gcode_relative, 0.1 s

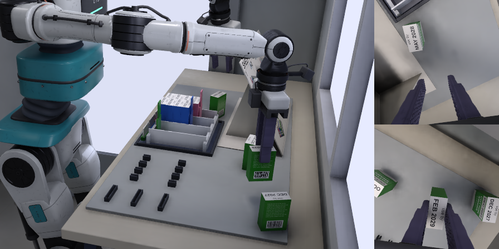R 638 -265 128, 1 0 -100, 28 -96 1, 29. L 493 278 164, 10 22 -97, -90 44 1, 44. Base. Camera 584 -1228 632, -12 90 -42, 99 15 5

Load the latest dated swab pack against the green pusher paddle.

T1 G91 G1 X-12.5 Y5.6 Z22.8 A-0.4 B-0.3 C2.1 S28.0
